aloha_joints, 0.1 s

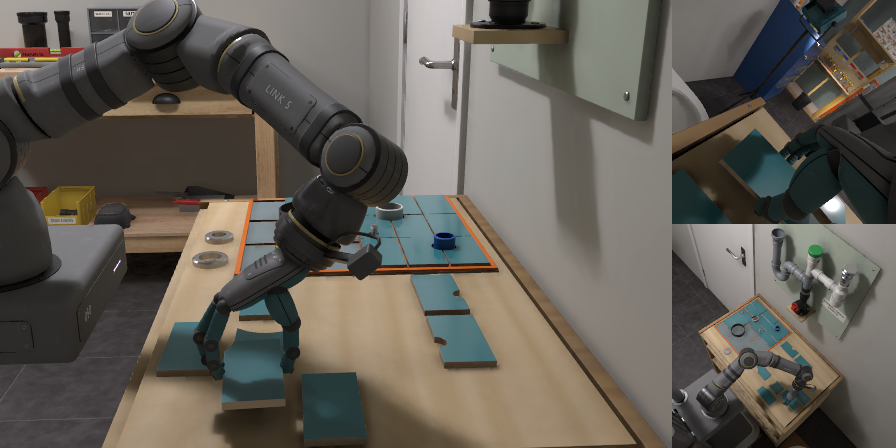R joints -7 60 -57 78 20 91 128, 387 -245 59, -1 -1 -100, -100 -6 1, 51, tips 13 8 104, 17 71 105, 4 72 105. Torso joints 482. Base. Camera 432 -878 406, 5 95 -31, 100 -6 0
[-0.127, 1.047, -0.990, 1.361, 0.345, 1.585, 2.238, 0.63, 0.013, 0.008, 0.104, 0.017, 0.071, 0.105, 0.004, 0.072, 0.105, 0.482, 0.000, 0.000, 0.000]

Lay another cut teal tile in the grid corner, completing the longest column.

[-0.475, 0.868, -1.037, 1.643, 0.186, 1.434, 2.149, 0.45, 0.014, 0.026, 0.102, 0.017, 0.059, 0.104, 0.004, 0.066, 0.104, 0.482, 0.000, 0.000, 0.000]
